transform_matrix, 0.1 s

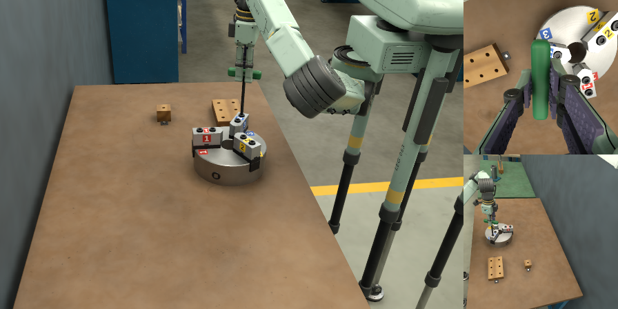R 505 -73 1063, 0 0 -100, 34 94 0, 17. Base. Camera 745 1013 1544, -16 -82 -55, -99 16 5
matrix: -0.939 0.344 -0.003 0.505 0.344 0.939 0.000 -0.073 0.003 -0.001 -1.000 1.063; gripper: 0.017
base: 0.000 0.000 0.000

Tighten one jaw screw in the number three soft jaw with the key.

matrix: -0.648 0.762 0.006 0.506 0.762 0.648 0.001 -0.073 -0.003 0.005 -1.000 1.063; gripper: 0.000
